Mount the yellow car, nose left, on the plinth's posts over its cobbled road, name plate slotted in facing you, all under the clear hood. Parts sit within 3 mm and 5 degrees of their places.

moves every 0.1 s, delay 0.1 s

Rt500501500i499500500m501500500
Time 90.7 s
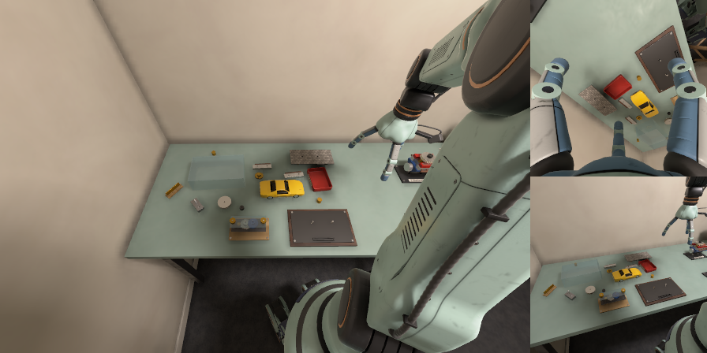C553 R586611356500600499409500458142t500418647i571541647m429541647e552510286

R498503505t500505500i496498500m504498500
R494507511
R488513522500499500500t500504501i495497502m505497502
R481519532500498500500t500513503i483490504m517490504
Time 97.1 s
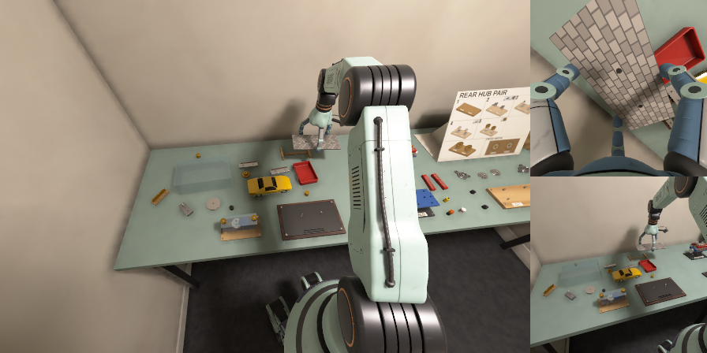C553 R554646414500600500414500448117t500433647i559534647m444530648e546549336

B465513432
B468512436
B472510443
B478508455
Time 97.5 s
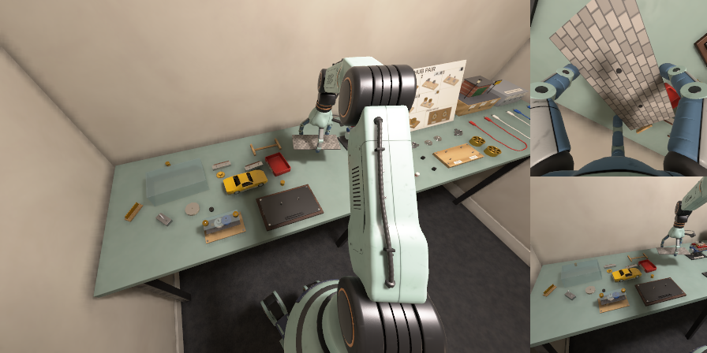C552 R554645414500600500414500448117t500433647i559534647m444530648e546549336

B485505469
B493502486
hold
hold
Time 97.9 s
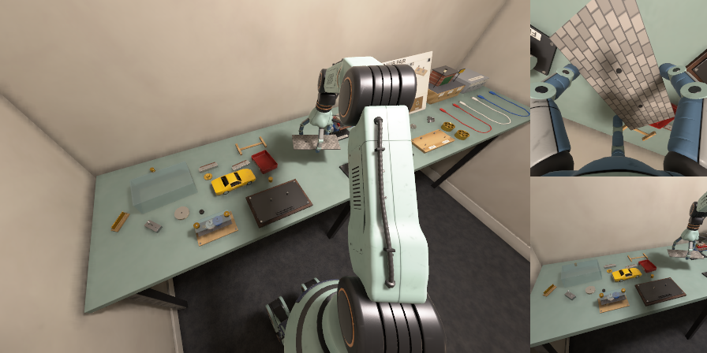C552 R554645414500600500414500448117t500433647i559534647m444530648e548549335

hold
hold
hold
hold
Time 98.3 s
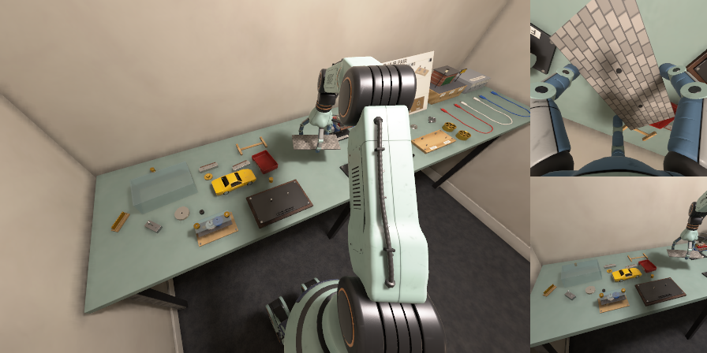C553 R554645414500600500414500448117t500433647i559534647m444530648e548549334

hold
R498500497500504500500
R496500493500508500500
R493499488500514500500
R490499484500519500500
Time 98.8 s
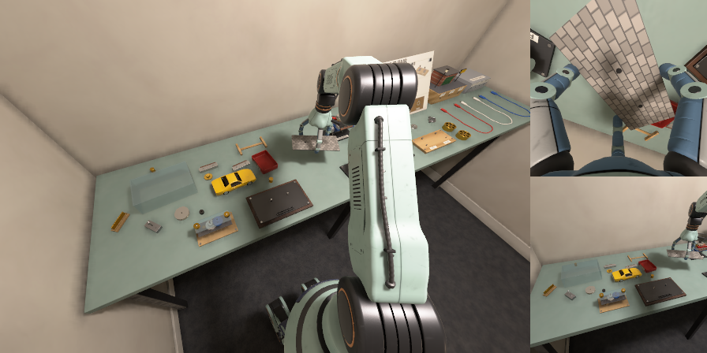C553 R553646413500600500411500453117t500433647i559534647m444530648e548548333

R488500479500524500500
R486500476499529500500
R485499475499530500500
R485499475500531500500
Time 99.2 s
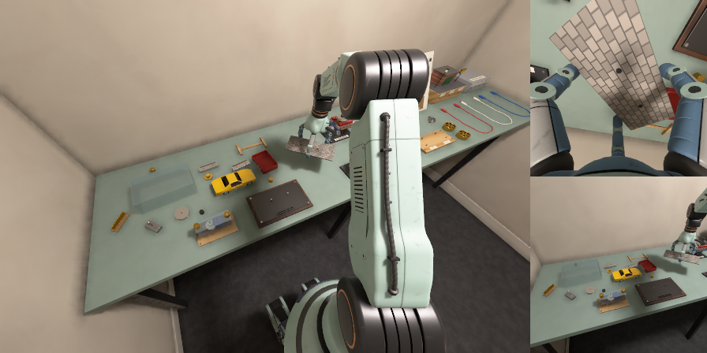C553 R548646404500600500401500487117t500433647i559534647m444530648e545540328

R486500475500530500500
R485500475499530501500
R485500475499530501500
R485500475500531500500
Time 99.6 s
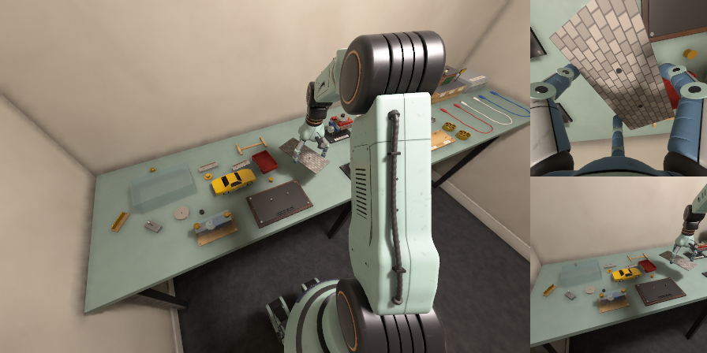C553 R542646393500600500406500533117t500433647i559534647m444530648e542533321

R485499475500530500500
R485499475499530500500
R485500475499531500500
R485500475499530500500
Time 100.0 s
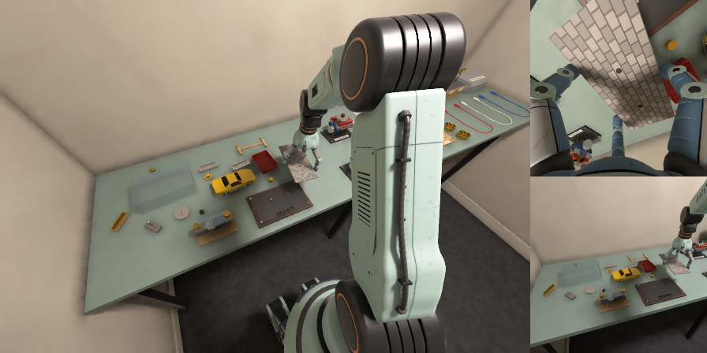C553 R535645382501600500430500572117t500433647i559534647m444530648e539527315

R485499474500530501500
R486499475500530501500
R485500475499531500500
R485501475499530500500
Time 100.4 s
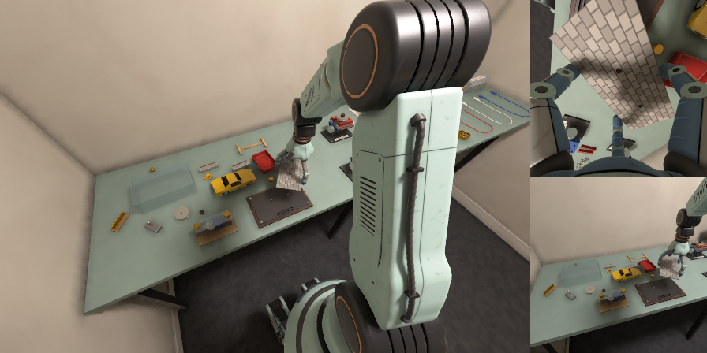C553 R529645371501600500470500595117t500433647i559534647m444530648e536522308

R485502475499530500500
R485503475500531500500
R485504475500531500500
R485507476500530501500
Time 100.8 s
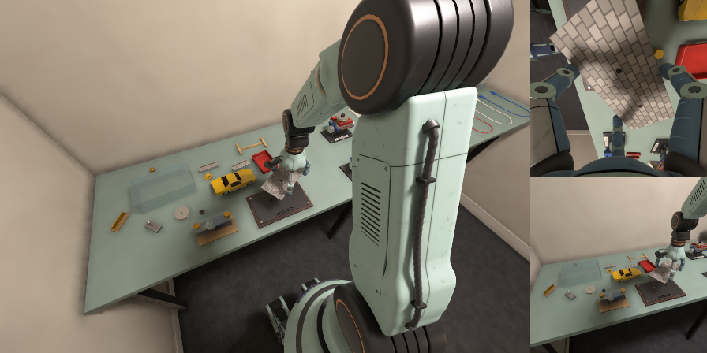C553 R522646360501600500515500599117t500433647i559534647m444530648e534519303

R487511478499528501500
R489516480499525500500
R492523486500516500500
R496526493
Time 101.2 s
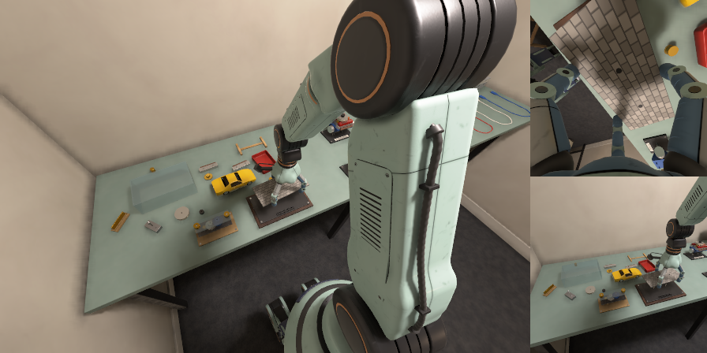C553 R516651350501600499555500584117t500433647i559534647m444530648e531519301

R499524498
R500517500
R500508500
R500502500
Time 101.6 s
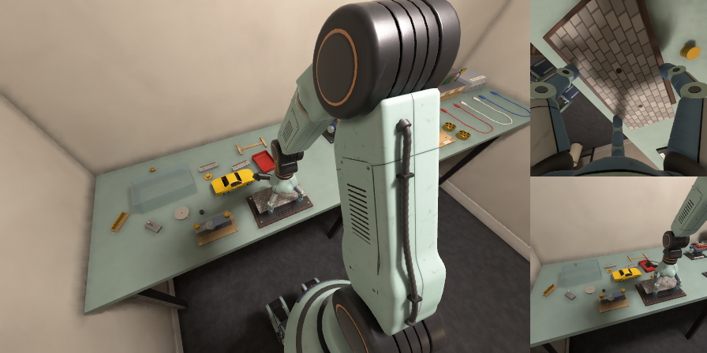C553 R515661348501600499559500581117t500433647i559534647m444530648e528523307

hold
hold
hold
R501501501
R502503503
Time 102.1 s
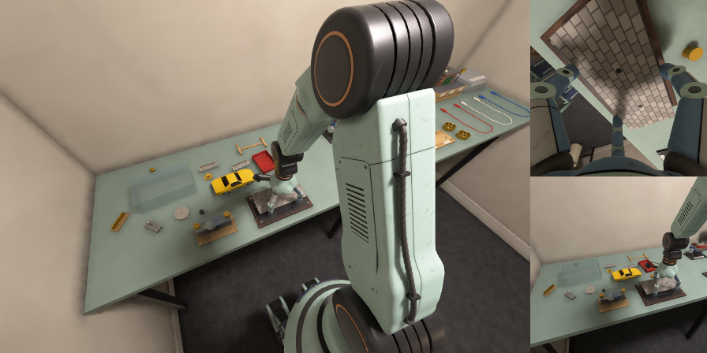C553 R515662348501600499558500581117t500433647i559534647m444530648e528524307

R503504504
R503504503
R502504501
R501503500
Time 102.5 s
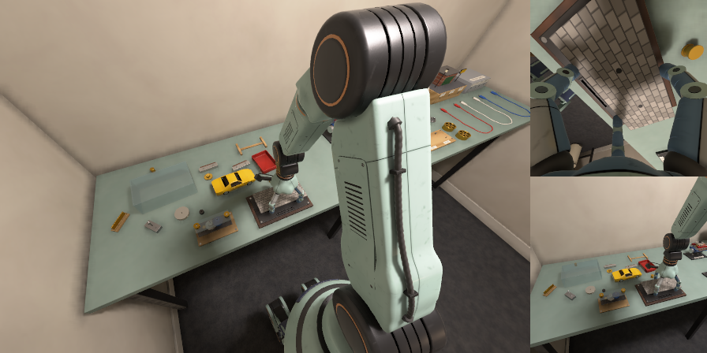C553 R516663349500600499559500581117t500433647i559534647m444530648e528525309

R500503500
R500503500
R500504500
R500505500
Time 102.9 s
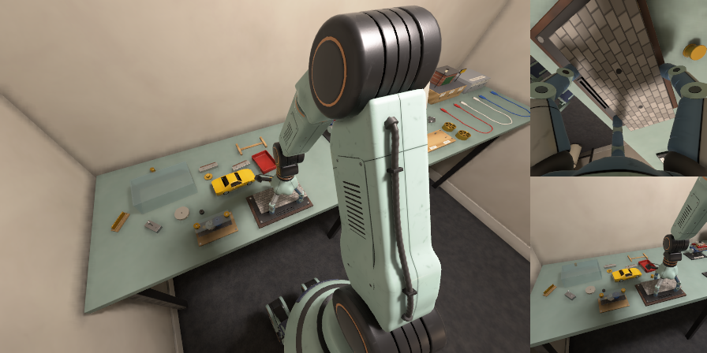C553 R517665350501600499558500581116t500433647i559534646m444529648e528525310

hold
hold
Rm503501500
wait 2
R500499500
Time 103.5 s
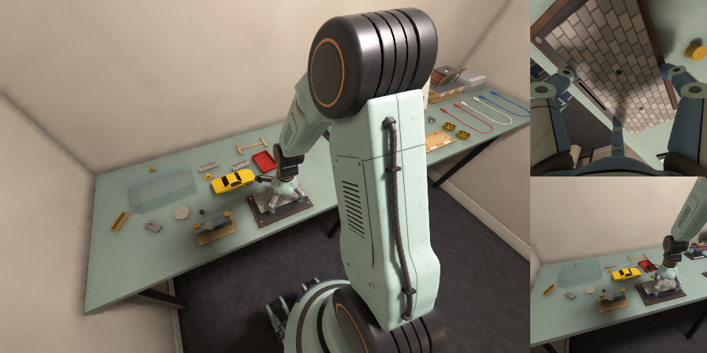C553 R516665350500600500558500581115t500434647i559534646m446529647e528526311

R500496500
R500494500
R500493500
hold
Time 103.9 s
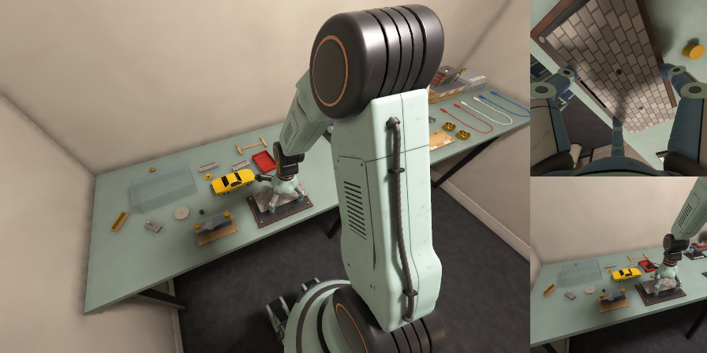C553 R517663349500600499558500581115t500434647i559534646m446529647e528525309

R500498500
Ri492494502m504502501
R500500500
R500501499500499501500
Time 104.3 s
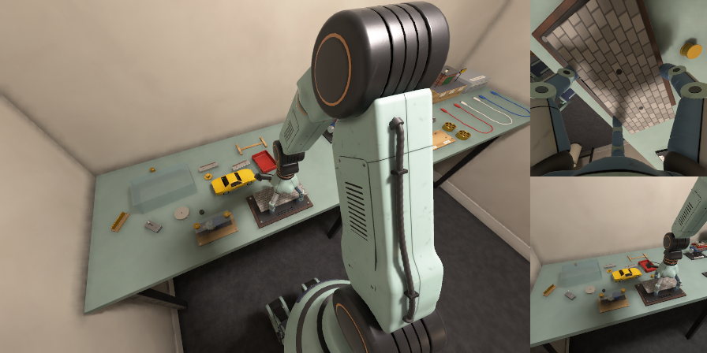C553 R517663349501600499558500581115t500434647i559534647m446529648e529524309

R500503499502499502500i491495501m504500500
R501504500505500503500
R502504500505500503500
R502504500504499502500
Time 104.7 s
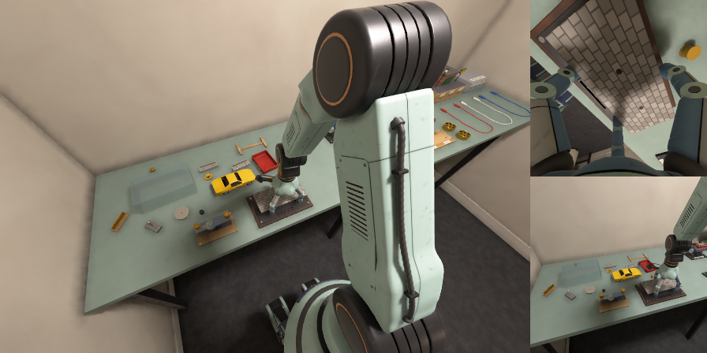C553 R517664349497600504558499582114t500434647i560534647m446529648e529524309

hold
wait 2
Rt500501500i496497501m502500500
Rt500501500i500500501m500500501
Rt500498500i502501500m498501500
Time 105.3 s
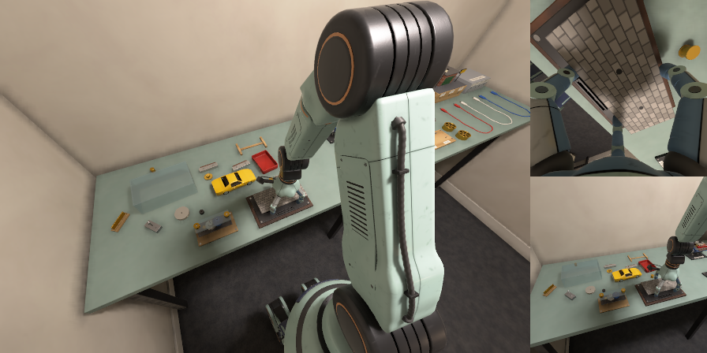C553 R517665349496600506557497582115t500434647i560534647m446528648e529524309

Rt500495500i503502500m496502500
Rt500491500i507504500m490507500
Rt500492500m491508500
Ri502501500m494506499
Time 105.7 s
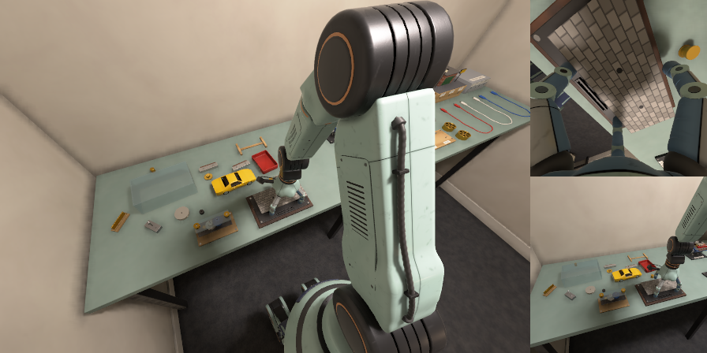C553 R517665349496600506557497582130t500427647i566538647m438533648e529524309

Rm498503499
Ri498499500
Rm499501499
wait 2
R499499501497500497500
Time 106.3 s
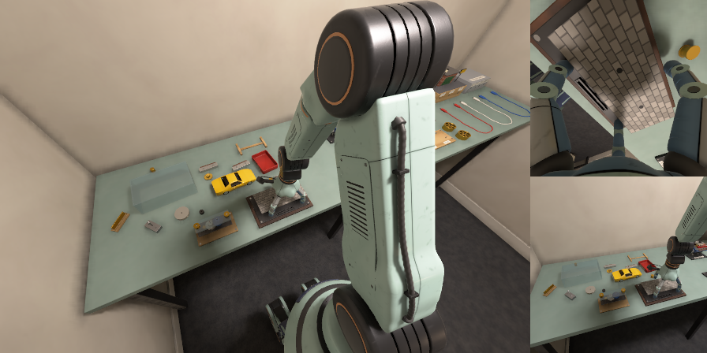C553 R517665349496600506557497582136t500424647i566538647m435538647e529524309

R498498501494500495500
R498498502495500496500
hold
R500500500
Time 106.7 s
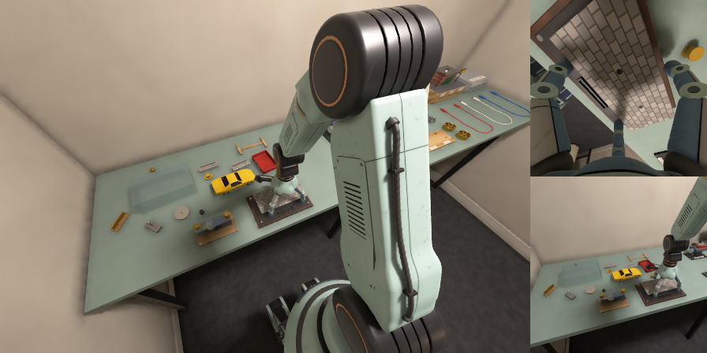C553 R517664350501600500557499582136t500424647i566538647m434538647e528525310

hold
Rt500505500i496498500m505498500
hold
Ri496498500m504497500
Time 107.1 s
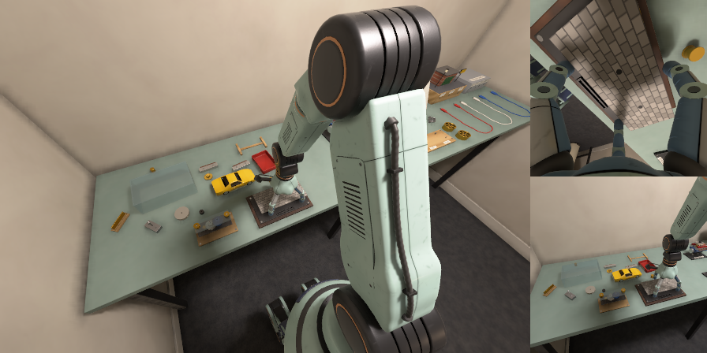C553 R516664350501600500557499582130t500427647i563537647m437537647e528525310

Rt500502500i496498500m504497500
Ri496498500m504497500
Rt500502500i496498500m504498500
Rt500503499i501500500m500501500
Rt500504499
Rt500504500
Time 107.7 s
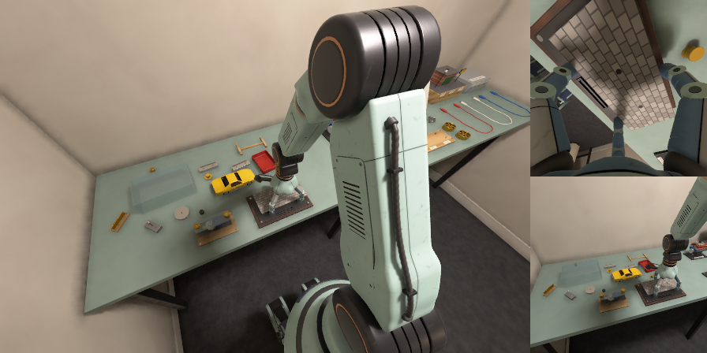C553 R516664350501600500557499582122t500430647i560535646m441533646e528525310

Rt500504500
Rt500504500
hold
Rt500500501i495497501m504497501
Rt500503501i490494502m509495501
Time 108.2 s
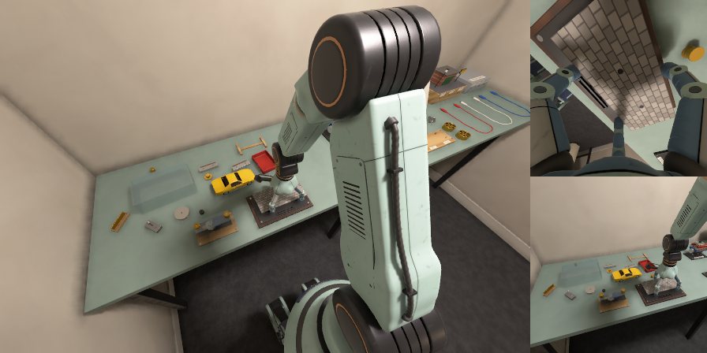C553 R516664350501600500557499582120t500435646i562536646m441534647e528525310

hold
Rt500505501
Rm505499501
Rm505500501
Rt500504500
Rm506500500
